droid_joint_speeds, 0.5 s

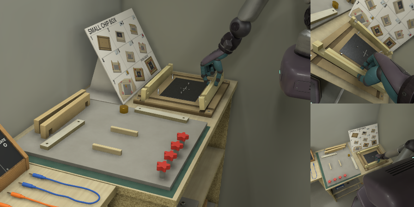R joints 66 55 25 113 -28 -3 -26, 404 -243 62, -16 0 -99, 99 -1 -16, 5, tips 15 32 124, 16 60 125, 7 45 63, -10 43 56, -22 42 51. Torso joints 844. Base. Camera 134 1230 630, 29 -87 -41, -94 -34 4

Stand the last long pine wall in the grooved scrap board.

[0.25, 0.12, 0.10, 0.10, -0.16, -0.27, -0.09, 1.00, 0.000, 0.000, 0.000, 0.000, 0.000, 0.000, 0.000, 0.000, 0.000, 0.000, 0.000, 0.000, 0.000, 0.000, 0.000, 0.000, 0.000, 0.000, 0.000]
